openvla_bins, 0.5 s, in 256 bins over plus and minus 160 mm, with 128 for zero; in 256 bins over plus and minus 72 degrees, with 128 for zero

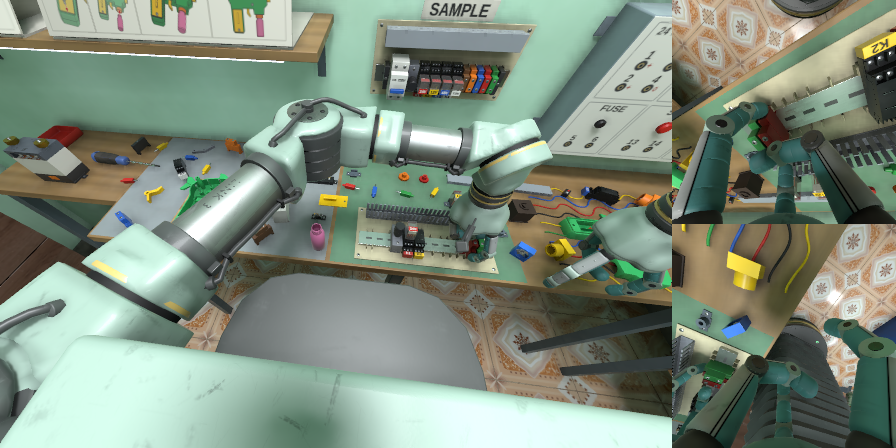R 433 83 425, 0 58 82, -13 81 -57, 78, tips 0 26 105, 50 29 147, -50 29 147. L 280 42 517, 17 59 79, -98 1 20, 45, tips 0 -27 106, 29 -13 150, -30 -13 149. Base. Head 7 55. Camera 476, 0 -58 -82

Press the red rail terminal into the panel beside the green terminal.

128 128 128 128 128 128 140 128 128 130 128 128 128 128 128 128 128 134 136 128 128 128 54 128 128 128 128 128 128 128 128 128 128 128 128 128 128
